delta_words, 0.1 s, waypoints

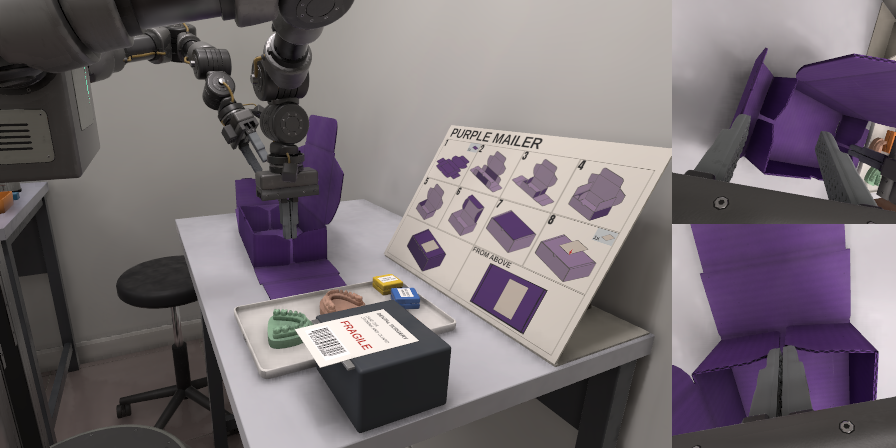R -90 262 798, 2 100 0, -92 2 -40, 1. L -187 168 1065, 51 81 -29, 41 -52 -75, 60. Base. Camera 330, 0 29 96, 100 0 0

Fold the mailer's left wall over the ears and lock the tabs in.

R right 1 down 6 near 1 tipaway 0 open 5 L right 2 up 11 away 4 tipnear 5 ccw 9 tipleft 5
